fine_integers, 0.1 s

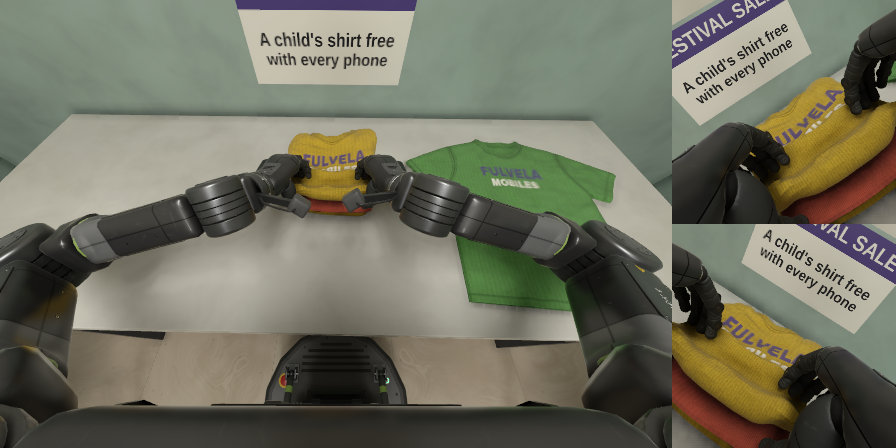R 470 -59 68, 28 22 -94, 95 11 30, 53, tips 15 13 125, 21 80 125, 4 80 125, -12 81 121, -27 83 109. L 475 77 67, 30 -24 -92, -92 18 -34, 53, tips 15 -13 125, 21 -81 125, 4 -80 125, -13 -81 121, -28 -83 109. Base. Head 0 50. Camera 142 0 459, 52 0 -85, 0 -100 0
47028,-5920,6835,19811,22893,5396,5262,1515,1281,12459,2092,8047,12542,406,8038,12527,-1219,8085,12126,-2714,8271,10948,47464,7715,6697,-18726,23405,-5791,5284,1502,-1253,12452,2065,-8060,12549,426,-8015,12504,-1251,-8068,12145,-2762,-8320,10922,0,0,0,20,8725

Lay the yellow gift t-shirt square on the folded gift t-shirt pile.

46902,-5907,6824,19880,22948,5309,5302,1538,1260,12445,2083,8096,12562,410,8060,12526,-1224,8116,12132,-2708,8292,10944,47338,7729,6683,-18797,23465,-5715,5243,1501,-1302,12455,2071,-8114,12580,430,-8028,12501,-1249,-8089,12142,-2739,-8332,10890,-9,25,1,48,8722
